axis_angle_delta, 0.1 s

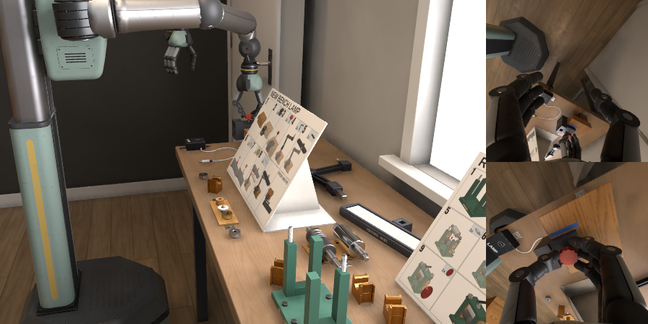R 606 3 131, -1 0 -100, 94 -34 -1, 28, tips 0 -20 144, 23 12 144, 0 25 147, -23 18 146. L 405 273 260, -1 0 -100, 86 51 -1, 75, tips 0 48 145, 23 -45 147, 0 -45 147, -23 -45 147. Base. Camera 181 -1601 557, 23 91 -35, 97 -24 0

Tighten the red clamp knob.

right position: -0.1 -0.2 -0.1; rotation: -0.01 -0.03 1.00 15.5; gripper: 2.9; thumb: 0.0 0.0 -0.1; index: 0.0 0.2 0.0; middle: 0.0 0.2 0.0; ring: 0.0 0.2 0.0
left position: 0.0 0.0 0.0; gripper: 7.6; thumb: 0.0 0.0 0.0; index: 0.0 0.0 0.0; middle: 0.0 -0.1 0.0; ring: 0.0 0.0 0.0
base: 0.0 0.0 0.0
